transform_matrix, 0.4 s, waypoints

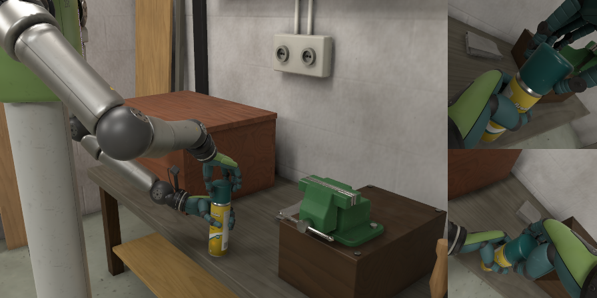R 464 -22 202, 1 1 -100, 74 67 2, 49, tips 15 22 124, 21 87 127, 3 86 126, -12 83 122, -28 85 109. L 479 -40 110, 43 -84 -33, -89 -46 1, 23, tips 16 -26 122, 20 -64 124, 5 -63 124, -12 -71 121, -28 -77 109. Camera 381 -1148 693, 8 95 -31, 100 -9 -1
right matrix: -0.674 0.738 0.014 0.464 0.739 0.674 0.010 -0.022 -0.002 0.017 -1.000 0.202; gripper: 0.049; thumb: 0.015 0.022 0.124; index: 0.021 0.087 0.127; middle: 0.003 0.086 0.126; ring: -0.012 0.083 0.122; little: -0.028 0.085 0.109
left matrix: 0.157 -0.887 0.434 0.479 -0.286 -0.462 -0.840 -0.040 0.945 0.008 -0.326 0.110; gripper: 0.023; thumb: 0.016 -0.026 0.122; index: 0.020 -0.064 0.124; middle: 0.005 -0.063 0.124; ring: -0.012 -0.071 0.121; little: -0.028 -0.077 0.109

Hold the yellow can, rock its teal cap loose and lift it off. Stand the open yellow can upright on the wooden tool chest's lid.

right matrix: -0.676 0.737 0.026 0.464 0.737 0.675 0.025 -0.021 0.001 0.036 -0.999 0.210; gripper: 0.035; thumb: 0.016 0.057 0.111; index: 0.020 0.075 0.127; middle: 0.005 0.061 0.120
left matrix: 0.150 -0.891 0.429 0.479 -0.292 -0.454 -0.842 -0.039 0.945 0.001 -0.328 0.110; gripper: 0.008; thumb: 0.017 -0.059 0.110; index: 0.020 -0.044 0.117; middle: 0.004 -0.055 0.121; ring: -0.012 -0.067 0.120; little: -0.027 -0.072 0.109
